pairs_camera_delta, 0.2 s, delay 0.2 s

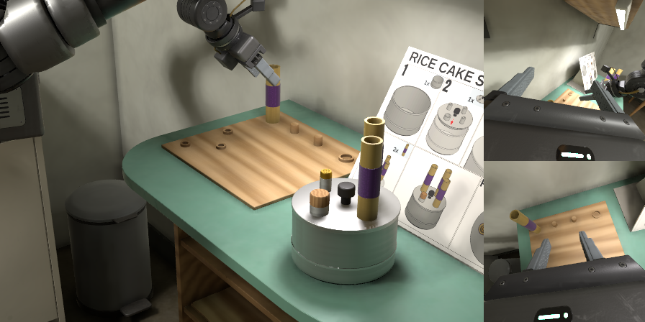R 44 -174 1616, 57 51 65, 54 36 -76, 56. L -67 -420 1710, 92 22 -31, -38 44 -81, 110. Camera 734, -1 -90 -44

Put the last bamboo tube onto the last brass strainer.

R: position x=-15 y=-10 z=+101 rotation rx=+0.4 ry=-6.0 rz=-2.7 | L: position x=+0 y=+0 z=+0 rotation rx=+0.0 ry=+0.1 rz=+0.0
